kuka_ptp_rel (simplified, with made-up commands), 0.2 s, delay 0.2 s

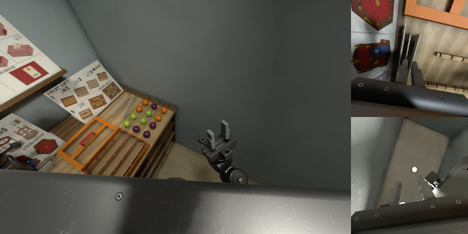R joints -21 -1 -8 129 -35 53 -6, 286 -108 482, 18 30 94, -56 82 -15, 40. L joints 44 87 -100 60 -38 22 -132, 199 800 109, 0 0 -100, -44 -90 0, 10. Torso joints 900. Base. Camera 121 5 783, 56 3 -83, 5 -100 0

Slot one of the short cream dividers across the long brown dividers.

R: PTP_REL {A1 0.10, A2 -0.04, A3 -0.10, A4 -0.07, A5 -0.04, A6 -0.12, A7 -0.11}
L: PTP_REL {A1 -0.07, A2 -0.25, A3 -0.06, A4 -0.49, A5 0.03, A6 0.29, A7 -0.08}
